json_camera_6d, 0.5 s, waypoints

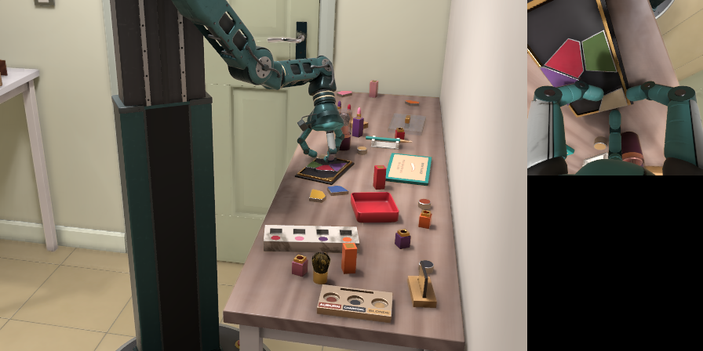R 166 -48 1811, 0 91 41, -24 -40 89, 37, tips 0 -27 137, 23 13 137, -23 13 137. Base. Camera 710, 0 -91 -41
{"arm": {"position": [0.166, -0.048, 1.811], "rotation": [-0.971, 0.098, -0.218, -0.239, -0.397, 0.886], "gripper": 0.037, "thumb": [0.000, -0.027, 0.137], "index": [0.023, 0.013, 0.137], "middle": [-0.023, 0.013, 0.137]}, "base": [0.000, 0.000, 0.000]}

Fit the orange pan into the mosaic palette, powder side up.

{"arm": {"position": [0.173, -0.076, 1.778], "rotation": [-0.967, 0.184, -0.175, -0.235, -0.396, 0.888], "gripper": 0.066, "thumb": [0.000, -0.044, 0.151], "index": [0.036, 0.021, 0.150], "middle": [-0.037, 0.022, 0.150]}, "base": [0.000, 0.000, 0.000]}
